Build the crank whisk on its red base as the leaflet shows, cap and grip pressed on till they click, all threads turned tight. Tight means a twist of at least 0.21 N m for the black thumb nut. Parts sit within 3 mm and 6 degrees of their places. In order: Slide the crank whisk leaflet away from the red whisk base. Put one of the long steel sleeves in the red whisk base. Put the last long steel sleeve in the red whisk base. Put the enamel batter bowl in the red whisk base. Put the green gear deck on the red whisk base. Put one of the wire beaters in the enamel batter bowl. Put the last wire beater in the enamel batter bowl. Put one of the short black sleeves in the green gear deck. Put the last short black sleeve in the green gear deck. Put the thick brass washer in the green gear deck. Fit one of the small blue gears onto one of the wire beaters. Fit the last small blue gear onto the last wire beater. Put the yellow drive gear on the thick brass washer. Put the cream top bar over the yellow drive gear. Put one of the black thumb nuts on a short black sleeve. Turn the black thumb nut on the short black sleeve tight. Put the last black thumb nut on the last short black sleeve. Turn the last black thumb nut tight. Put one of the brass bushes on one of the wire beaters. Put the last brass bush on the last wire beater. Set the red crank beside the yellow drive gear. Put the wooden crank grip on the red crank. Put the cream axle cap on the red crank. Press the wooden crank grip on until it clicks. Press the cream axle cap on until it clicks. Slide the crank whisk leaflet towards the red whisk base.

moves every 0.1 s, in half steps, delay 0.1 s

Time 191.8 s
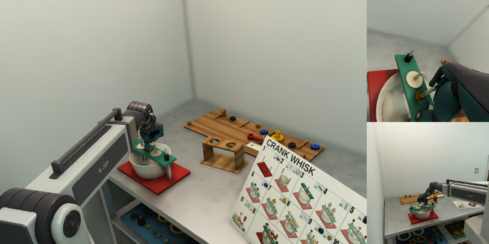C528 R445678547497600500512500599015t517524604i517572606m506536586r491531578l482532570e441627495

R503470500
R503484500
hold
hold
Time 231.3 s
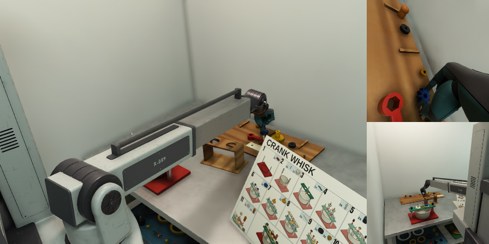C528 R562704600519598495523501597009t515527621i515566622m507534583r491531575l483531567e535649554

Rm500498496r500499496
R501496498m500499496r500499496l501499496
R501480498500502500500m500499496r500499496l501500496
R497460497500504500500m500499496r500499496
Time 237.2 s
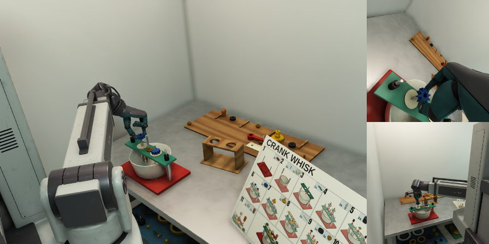C528 R437670555512598485579500562007t516527622i516567623m507533570r492529564l483531556e415620518

R503508500
R503510500
R504512498
R504512498
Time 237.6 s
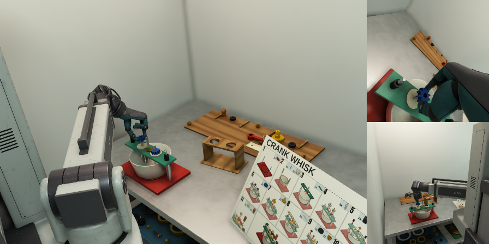C528 R437672555512598485579500562007t516527622i516567623m507533570r492529564l483531556e415622518

R503510500
R503510500
R503510500
R503510500
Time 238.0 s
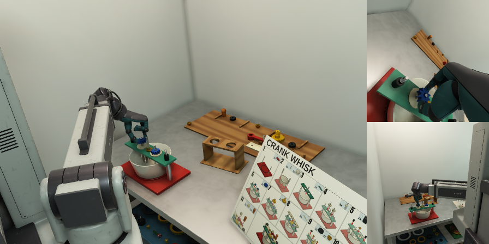C528 R437675555512598485579500562007t516527622i516567623m507533570r492529564l483531556e415624518

R503510500
R503508500499508502500
R503506500500516500500
R503506500500518500500
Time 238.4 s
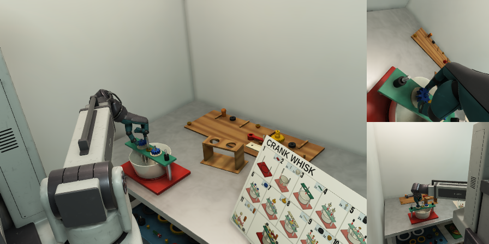C528 R437677555511598484581500559007t516528622i516567623m507533570r492529564l483531556e415626518

R503506497500520500500
R504504498500520500500
R503504500500518500500
R503504500
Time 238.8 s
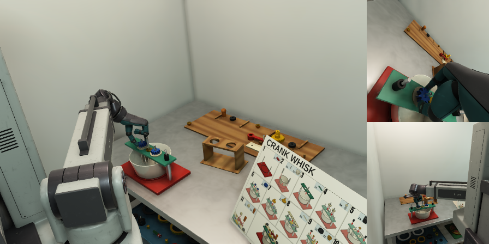C528 R437678555509598483589500547007t516528622i516567623m507533570r492529564l483531556e414627522

R503506500500504500500
R503506500
R503506500
R503500500
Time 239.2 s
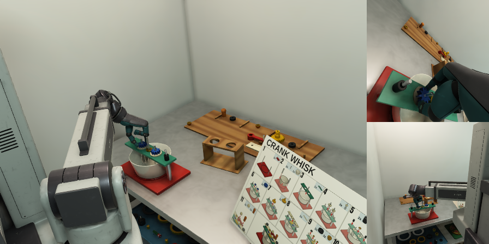C528 R437679555509598482590500543007t515528622i516567623m507533570r492529564l483531556e414628523

R503498500
hold
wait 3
Rt501507498i501493499
Rt500501500i500499500r500500499
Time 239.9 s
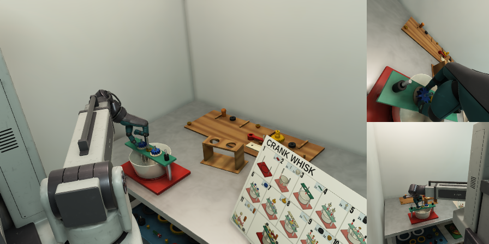C528 R437679555509598482590500544007t515528622i516567623m507533570r492529564l483531556e414628523

Rt500499500i500501500r500500499
Rr499500500
Rt500499500r499500500
Rt500499500i500501500r500500499
Rt500496500i500504500r501500500
Rt500493500i500507500m500502505r500500503l500499504
